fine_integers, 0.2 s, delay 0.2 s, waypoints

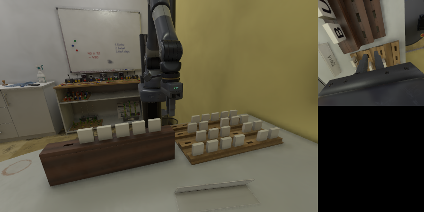R 509 -10 154, 0 0 -100, -100 -9 0, 21. Base. Camera 1018 -149 359, -93 17 -32, 19 98 -3
50933,-1032,15373,23128,-21233,26,2125,0,0,0

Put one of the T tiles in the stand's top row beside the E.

48134,8163,13077,22997,-21368,-30,2075,9,54,0
